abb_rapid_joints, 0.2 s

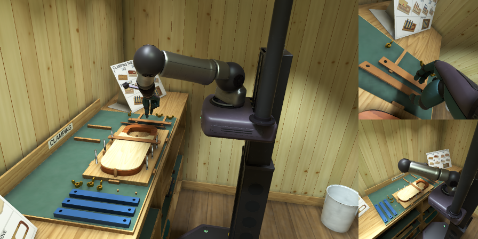R joints -37 76 -67 114 64 29 33, 438 -211 92, 0 -1 -100, -1 -100 1, 33, tips 15 23 125, 24 71 125, 6 70 125, -10 40 66, -22 39 59. Torso joints 838. Base. Camera 125 1067 647, 11 -91 -41, -99 -14 5
MoveAbsJ [-36.6,76.4,-66.6,113.8,64.4,29.0,33.0], vmax, fine, tool0;
g_MoveTo 32.8;
Set_thumb [15.2,22.8,124.6];
Set_index [23.7,70.8,125.0];
Set_middle [6.1,70.3,124.8];
Set_ring [-9.9,39.9,66.1];
Set_little [-21.6,38.8,59.5];
Set_torso [838.1];
Set_base [0.0,0.0,0.0];

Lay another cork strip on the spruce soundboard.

MoveAbsJ [-27.8,76.7,-63.4,110.0,67.3,25.2,26.7], vmax, fine, tool0;
Set_thumb [15.3,22.6,124.6];
Set_index [23.8,71.3,125.5];
Set_middle [6.1,70.4,124.8];
Set_ring [-9.9,39.7,66.6];
Set_little [-21.4,38.8,59.6];
